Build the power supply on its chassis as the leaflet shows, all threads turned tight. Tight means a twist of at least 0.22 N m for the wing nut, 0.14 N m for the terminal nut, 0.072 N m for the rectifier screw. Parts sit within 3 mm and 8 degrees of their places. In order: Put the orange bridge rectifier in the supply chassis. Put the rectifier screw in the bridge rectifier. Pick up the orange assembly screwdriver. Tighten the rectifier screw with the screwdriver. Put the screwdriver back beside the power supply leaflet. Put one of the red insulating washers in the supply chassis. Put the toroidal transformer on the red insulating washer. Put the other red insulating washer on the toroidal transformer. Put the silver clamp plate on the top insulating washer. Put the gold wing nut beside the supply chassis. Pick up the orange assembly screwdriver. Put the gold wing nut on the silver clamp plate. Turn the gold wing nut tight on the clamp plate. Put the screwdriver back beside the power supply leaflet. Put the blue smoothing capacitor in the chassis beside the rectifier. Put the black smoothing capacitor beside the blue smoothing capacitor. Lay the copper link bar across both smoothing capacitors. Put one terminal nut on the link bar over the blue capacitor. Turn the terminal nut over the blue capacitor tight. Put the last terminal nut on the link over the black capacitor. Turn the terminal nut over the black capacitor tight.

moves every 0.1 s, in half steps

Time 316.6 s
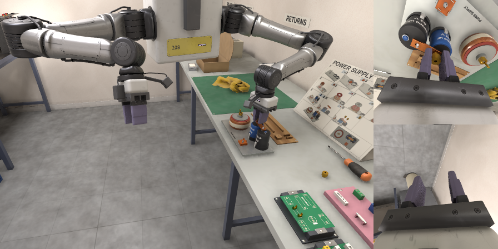C531 R468582388507591460556463426046e386534430 L575619453500600500459500591018e638557503

L500500500500618500500e502478492
L500500500500620500500
L501500498500618500500
L501500498500618500500
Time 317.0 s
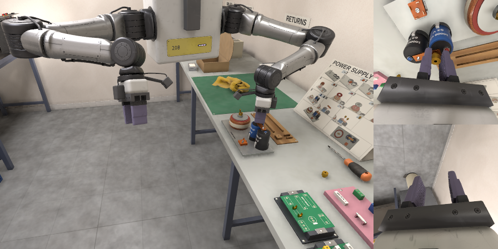C531 R468582388507591460556463426046e386534430 L575619453500600500541500591018e638553502

L502500501500618500500e501478494
L502500501498620499500
L500500500498620499500
L500500500501618498500
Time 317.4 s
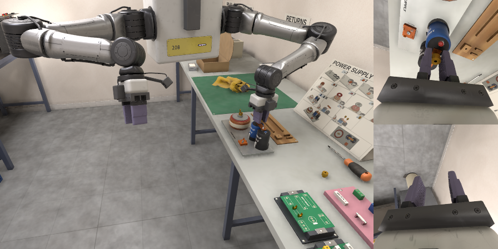C531 R468582388507591460556463426046e386534430 L575619453499600499595501530018e638549501

L500500500501618498500e495478487
L501500498501620498500
L503500499500612500500
L502500501500572500500
